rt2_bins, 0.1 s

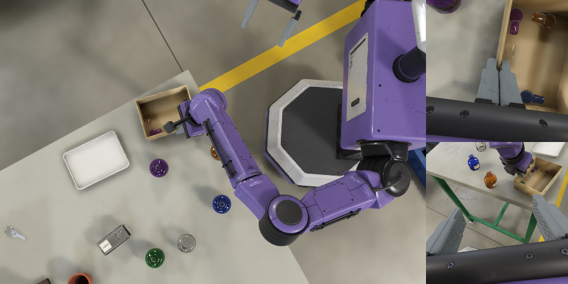R 381 -88 255, 35 79 -50, 92 -39 2, 94. L 585 137 43, 39 16 -91, 37 -93 0, 5. Camera 470 323 1265, 1 -12 -99, -100 -8 -1

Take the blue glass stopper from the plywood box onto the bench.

0 128 128 128 128 128 128 0 128 128 128 128 128 128 255
